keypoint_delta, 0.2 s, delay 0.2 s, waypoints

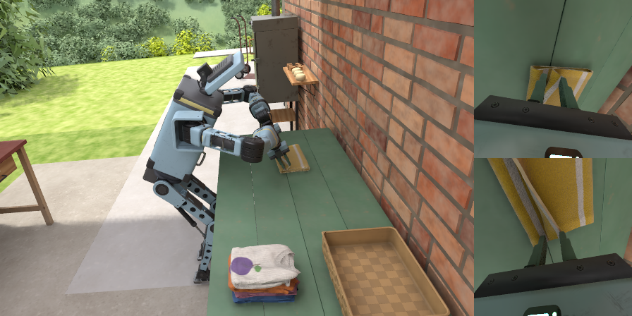R 185 893 1655, 42 91 0, 91 -42 1, 25. L 172 895 1921, 41 91 1, 91 -41 2, 25. Base. Camera 1717, -4 45 89, 100 9 0

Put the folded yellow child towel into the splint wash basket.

R524490500440511500472521500 L522490501472522498440510498 B500500500
